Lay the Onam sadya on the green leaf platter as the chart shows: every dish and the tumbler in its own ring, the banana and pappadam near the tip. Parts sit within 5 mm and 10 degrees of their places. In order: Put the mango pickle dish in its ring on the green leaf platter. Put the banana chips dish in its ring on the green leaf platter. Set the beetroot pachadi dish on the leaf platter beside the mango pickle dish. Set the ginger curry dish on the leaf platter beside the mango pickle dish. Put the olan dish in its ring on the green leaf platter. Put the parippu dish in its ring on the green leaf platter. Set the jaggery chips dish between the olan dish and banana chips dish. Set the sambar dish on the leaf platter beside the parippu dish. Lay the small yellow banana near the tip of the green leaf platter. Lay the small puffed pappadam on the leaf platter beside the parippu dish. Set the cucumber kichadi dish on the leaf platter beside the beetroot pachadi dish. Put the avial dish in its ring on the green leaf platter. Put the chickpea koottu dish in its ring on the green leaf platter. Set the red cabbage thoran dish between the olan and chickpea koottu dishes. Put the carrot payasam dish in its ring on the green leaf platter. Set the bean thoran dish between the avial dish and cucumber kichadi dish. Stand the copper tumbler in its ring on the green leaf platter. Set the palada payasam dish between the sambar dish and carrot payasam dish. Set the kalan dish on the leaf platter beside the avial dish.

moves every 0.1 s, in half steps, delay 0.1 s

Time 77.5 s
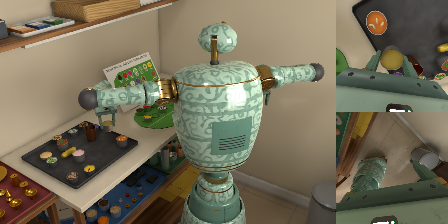C529 R624732683500600500597500525110e678662637 L415728632499600500405499469056e411657564

L587498562501516499500
L589498563501516499500
L589498563500518500500e503542590
L587498565500518500500
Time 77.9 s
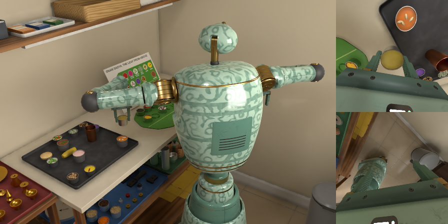C529 R624732683500600500597500525110e678662637 L434727646500600500402500481056e411667581

L586498563501516499500
L587500562501516499500
L589498563500516500500
L590498562500516500500
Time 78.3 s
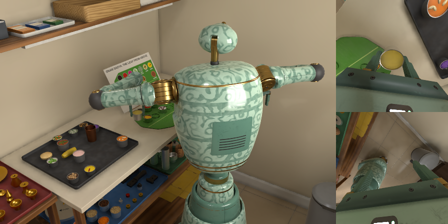C529 R624732683500600500597500525110e678662637 L454728660500600500400500494056e416674603

L589498563501518499500
L589498563503518500500
L589498563503516500500
L589498560501516499500
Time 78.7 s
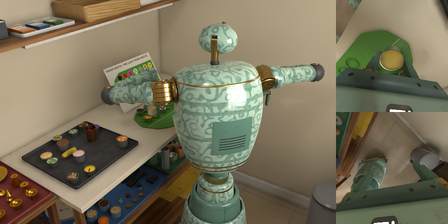C529 R624732683500600500597500525110e678662637 L473728675499600500400499507056e428678624

L587498562501516499500
L587500562501516499500
L586498563503516500500e584510565
L581498559503516500500e584510556
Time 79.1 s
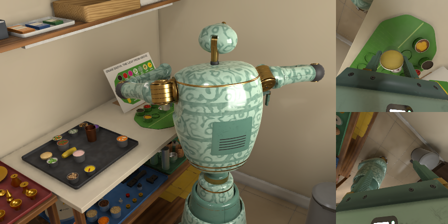C529 R624732684500600500597500525110e678662637 L493728689500600499402500519056e445679640

L574500552501514499500e580506547
L561506543501512499500
L545512534503510500500
L528520520
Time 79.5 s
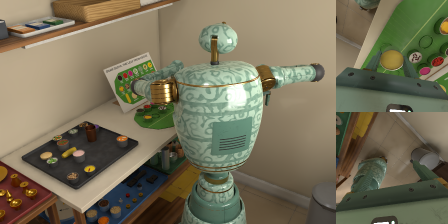C529 R624732684500600500597500525110e678662637 L509729700499600500404500530056e461680648

L512520508501502499500
L503512503
hold
L499500499
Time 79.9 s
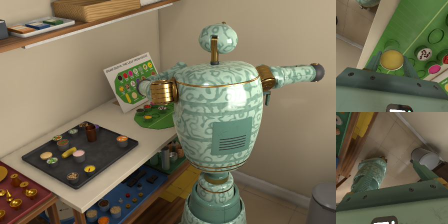C529 R624732684500600500597500525110e678662637 L511732702500600500405500531056e463682648

hold
hold
hold
L499512499
L500528500
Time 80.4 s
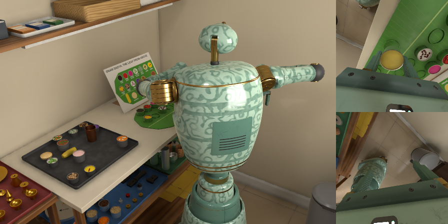C529 R624732683500600500597500525110e678662637 L511733702500600500405500530056e463683648

L501544499
L501550499
L501542499
L501528499
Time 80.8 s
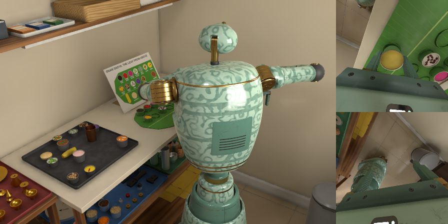C529 R624732684500600500597500525110e678662637 L511743702500600500405500530056e465688646

L501516499
L500506500500500500514
hold
hold
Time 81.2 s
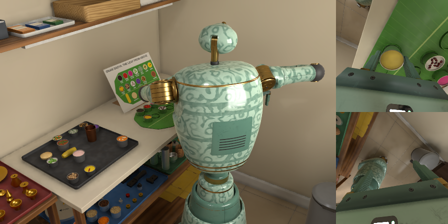C529 R624732683500600500597500525110e678662637 L511746702500600500405500530070e466689646

hold
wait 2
L499486499
L497472497
L491456492
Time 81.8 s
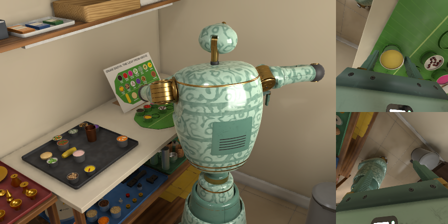C529 R624732683500600500597500525110e678662637 L511742701500600500405500530070e464688646

L482446484
L468452470
L455466458500502500493
L438482443
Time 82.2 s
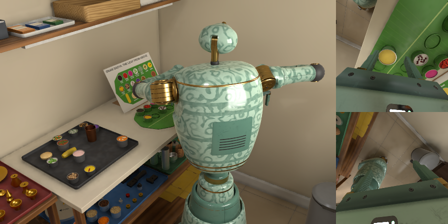C529 R624732684500600500597500525110e678662637 L504733696500600501405500531063e454683644

L428494430497502500500
L422498425497504500500e418504438
L424498424e422504431
L424500424499502501500
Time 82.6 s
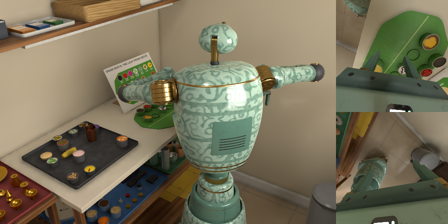C529 R624732683500600500597500525110e678662637 L488732680500600501406500533063e436683631

L424500424499502501500
L425502422497502500500
L428500422497502500500
L428500422497504500500
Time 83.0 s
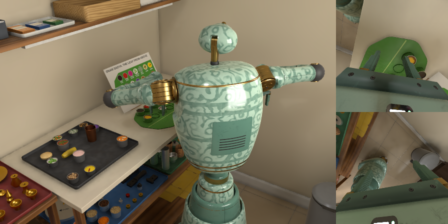C529 R624732683500600500597500525110e678662637 L472732663500600501406499535063e421681612

L426500421
L426500418499502499500
L428500419500502500500
L428500419499502501500
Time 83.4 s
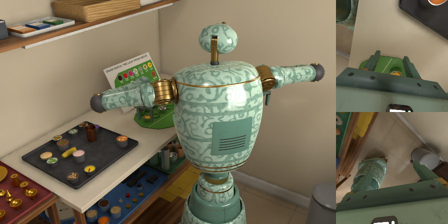C529 R624732683500600500597500525110e678662637 L456732646500600501407500537063e412674588

L429500418497504500500
L432500418
L433500419500502500500
L433500419500502500500
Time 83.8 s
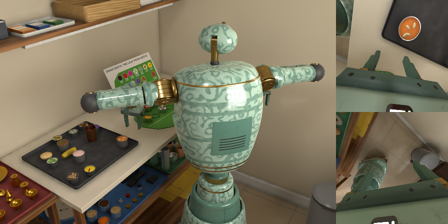C529 R624732683500600500597500525110e678662637 L441732628500600501408500539063e411659565

L435498417500502500500
L435498417500504500500
L436498416
L435500415499502499500
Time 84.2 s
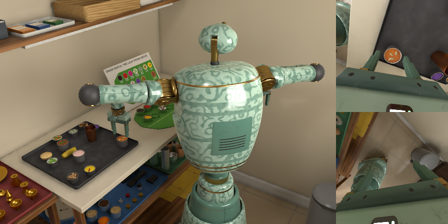C529 R624732683500600500597500525110e678662637 L425732607500600501409500541063e418641547

L436500416497502500500e539458446
L436498416499504501500e541468448
L439498416e539474452
L440500414500502500500e537480458
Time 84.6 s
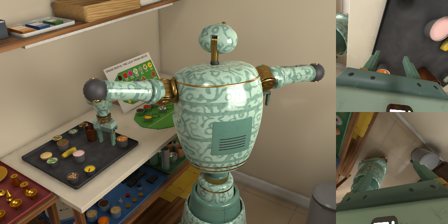C529 R624732683500600500597500525110e678662637 L411732588500600501410499543063e427633535

L439500413500504500500e533488465
L439500413e530494468
L439498413e527504468
L442498413500502500500
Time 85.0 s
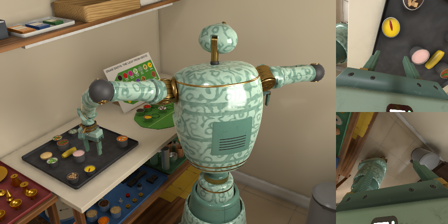C529 R624732683500600500597500525110e678662637 L397732569500600501410500544063e434632528

L442500413500504500500
L446500420499504501500
L452498425
L461500439499502501500
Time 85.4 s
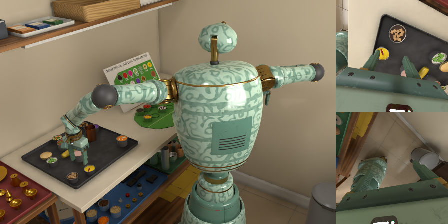C529 R624732683500600500597500525110e678662637 L387732553500600501411500546063e437635523

L468504452
L478508468
L486510479
hold
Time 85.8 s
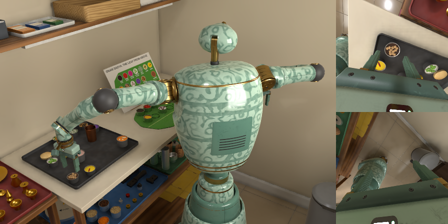C529 R624732683500600500597500525110e678662637 L382734545500600501412499547063e437638522

hold
hold
L500500500500502500500
hold
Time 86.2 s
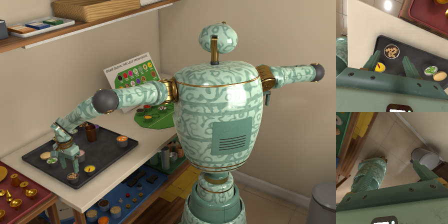C529 R624732683500600500597500525110e678662637 L382734545499600501412499547063e437638522

hold
hold
L501512501
L500530503
L500546503
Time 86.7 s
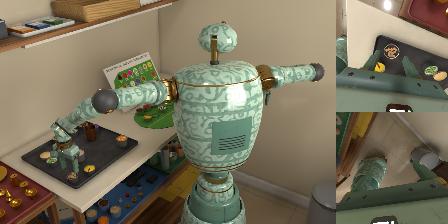C529 R624732683500600500597500525110e678662637 L382736545500600501412499547063e436640523

L502552504e486530506
L501544501e486530506
L500530500
L500516500
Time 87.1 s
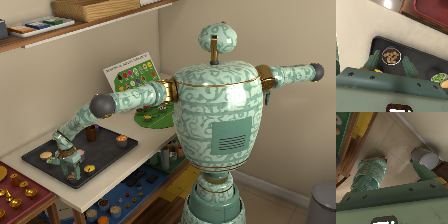C529 R624732683500600500597500525110e678662637 L382747546500600501412500547063e433646524

L500506500
hold
hold
L501500499500500500481
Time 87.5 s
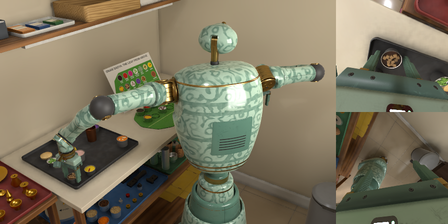C529 R624732683500600500597500525110e678662637 L382748546500600501412499547063e433646525

hold
hold
L500500500
L500500500500500500492
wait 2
L500486500499500499490
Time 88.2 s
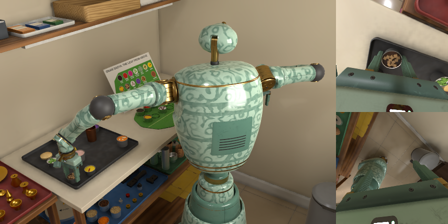C529 R624732683500600500597500525110e678662637 L382748546499600501412499547049e433646524

L500472500
L503452503
L505438507
L512436519
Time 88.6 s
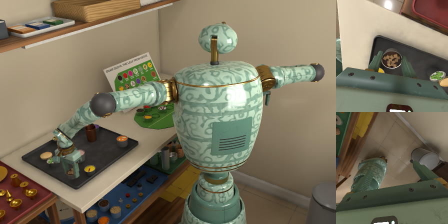C529 R624732683500600500597500525110e678662637 L383736547500600500412500547049e435640523

L521448536
L533466555
L544482571
L551494583e489484517
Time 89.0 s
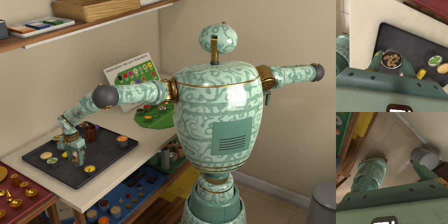C529 R624732683500600500597500525110e678662637 L389730558500600500412500547049e437633525

L556500590e482490522
L554500591501498499500e477492528
L554500591e473498532
L554500589
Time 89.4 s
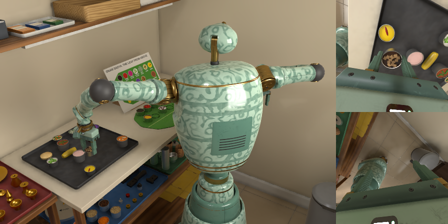C529 R624732683500600500597500525110e678662637 L401730578500600500412500547049e432631531

L554500589
L556500590
L554498589
L554498589
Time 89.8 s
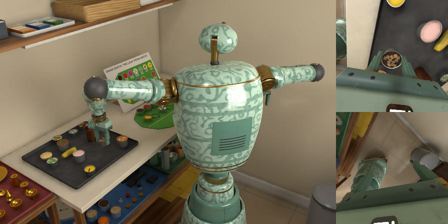C529 R624732683500600500597500525110e678662637 L413730598500600500412500547049e424634541

L553500590e458550551
L554500591
L554500591
L556500590
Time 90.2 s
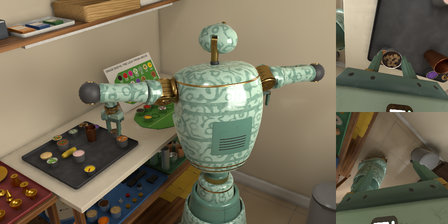C529 R624732683500600500597500525110e678662637 L427730621501600500412501547049e415646554

L554500591
L554500591
L554498591501500501500
L554498591
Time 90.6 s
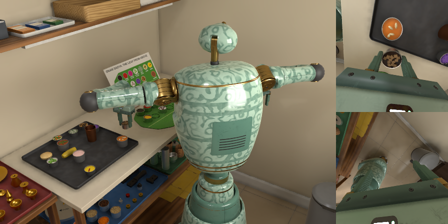C529 R624732683500600500597500525110e678662637 L439730641501600500412501547049e411665573

L554498591
L554500591
L556500590
L554500589
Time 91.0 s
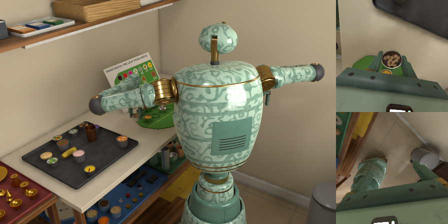C529 R624732683500600500597500525110e678662637 L449730659501600499412501547049e415679596

L554498589501500501500
L554498589
L554500589
L550500582
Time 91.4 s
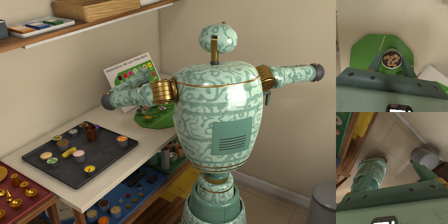C529 R624732684500600500597500525110e678662637 L462730679500600499412501547049e426683618

L544500573
L536506558
L529514546
L517520529
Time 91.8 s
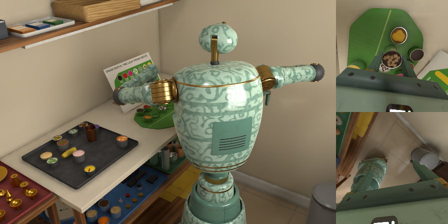C529 R624732684500600500597500525110e678662637 L470731693500600499412501547049e436684630

L505520513
L500512503
L499504499
hold
